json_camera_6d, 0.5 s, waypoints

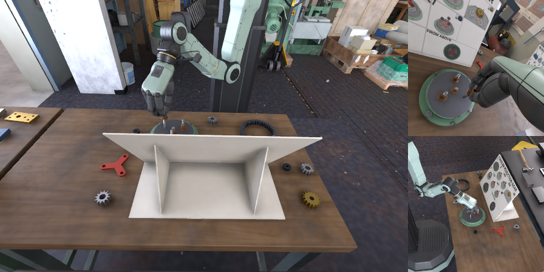R -147 -89 696, -4 74 67, -47 59 -66, 5, tips 19 42 148, 31 66 150, 8 66 150, -14 52 68. Base. Camera 511, 4 -74 -68
{"arm": {"position": [-0.147, -0.089, 0.696], "rotation": [0.884, 0.337, -0.322, -0.465, 0.586, -0.664], "gripper": 0.005, "thumb": [0.019, 0.042, 0.148], "index": [0.031, 0.066, 0.150], "middle": [0.008, 0.066, 0.150], "ring": [-0.014, 0.052, 0.068]}, "base": [0.000, 0.000, 0.000]}

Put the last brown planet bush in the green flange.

{"arm": {"position": [-0.147, -0.074, 0.707], "rotation": [0.884, 0.338, -0.322, -0.466, 0.586, -0.663], "gripper": 0.000, "thumb": [0.019, 0.053, 0.145], "index": [0.030, 0.060, 0.147], "middle": [0.007, 0.061, 0.147], "ring": [-0.014, 0.052, 0.068]}, "base": [0.000, 0.000, 0.000]}
